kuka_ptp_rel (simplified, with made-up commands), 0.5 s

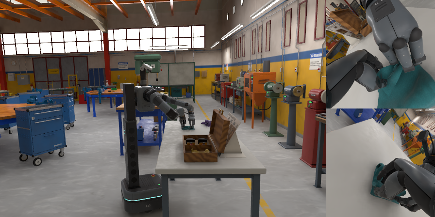R joints 28 53 -61 124 35 -49 10, 457 -42 834, 12 -4 -99, 46 89 2, 22, tips 17 28 124, 25 66 124, 6 66 125, -13 40 67. L joints 64 30 -73 78 105 -53 -57, 547 -60 833, -1 -5 -100, 21 98 -5, 22, tips 17 -28 124, 25 -67 125, 6 -66 125, -13 -40 67. Torso joints 671. Base. Camera -480 -2454 1429, 28 95 -15, 96 -29 -3

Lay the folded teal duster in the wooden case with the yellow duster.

R: PTP_REL {A1 1.25, A2 4.98, A3 1.43, A4 4.99, A5 3.24, A6 -0.82, A7 1.12}
R: GRIP(29.6)
R: SET_thumb({thumb_x 0.0, thumb_y -3.7, thumb_z 0.0})
R: SET_index({index_x 0.1, index_y 4.1, index_z 0.0})
R: SET_middle({middle_x 0.0, middle_y 4.1, middle_z 0.0})
L: PTP_REL {A1 1.89, A2 1.37, A3 0.10, A4 4.46, A5 -1.65, A6 0.72, A7 6.45}
L: GRIP(29.9)
L: SET_thumb({thumb_x -0.2, thumb_y 3.3, thumb_z 0.0})
L: SET_index({index_x -0.3, index_y -3.3, index_z -0.2})
L: SET_middle({middle_x 0.0, middle_y -4.1, middle_z 0.0})
